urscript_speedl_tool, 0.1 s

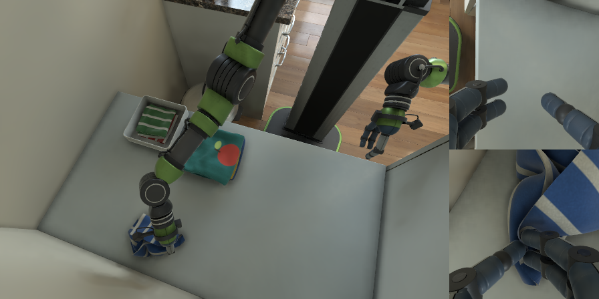R -217 792 6, -15 94 -29, -41 21 89, 0, tips 0 -7 146, 12 6 148, -12 6 147. L 412 704 275, -12 91 -41, -26 -42 -87, 33, tips 0 25 146, 12 -24 147, -12 -25 147. Base. Camera 831, -5 93 37, 100 5 0

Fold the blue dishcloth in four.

speedl(in_tool([0.000, 0.000, 0.000, 0.00, 0.00, 0.00]), a=5) # right
rq_move(255) # right
set_thumb([0.000, 0.040, -0.034]) # right
set_index([0.000, -0.025, -0.025]) # right
set_middle([0.000, -0.017, -0.025]) # right
speedl(in_tool([0.000, 0.000, 0.000, 0.00, 0.00, 0.00]), a=5) # left
rq_move(189) # left
set_thumb([0.000, 0.000, 0.000]) # left
set_index([0.000, 0.000, 0.000]) # left
set_middle([0.000, 0.000, 0.000]) # left
set_base([0.000, 0.000, 0.00])
